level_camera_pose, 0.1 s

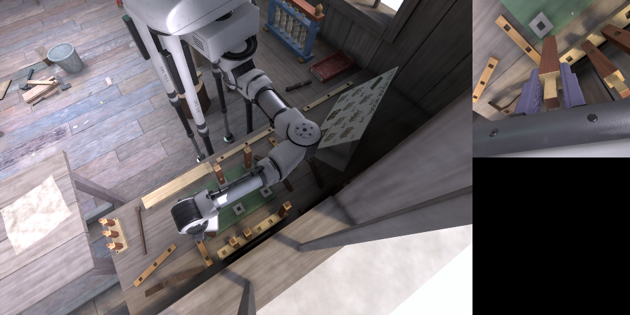R -147 743 98, 1 100 -1, 100 -1 8, 23. Base. Camera 956, -6 90 43, 100 6 0
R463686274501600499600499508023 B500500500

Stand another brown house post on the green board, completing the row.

R457685284500600499598499480000
